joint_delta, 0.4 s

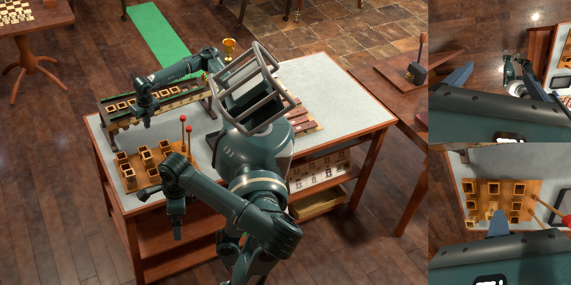R joints 74 78 -79 108 -95 86 87, 403 -395 221, 0 0 -100, -84 -54 0, 0. L joints 3 126 31 117 -42 98 -141, 292 297 511, 0 0 -100, 0 -100 0, 110. Torso joints 494. Base. Camera 283 1056 1577, -8 -70 -71, -100 9 2

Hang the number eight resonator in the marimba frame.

R494468491535447512600540 B500500500
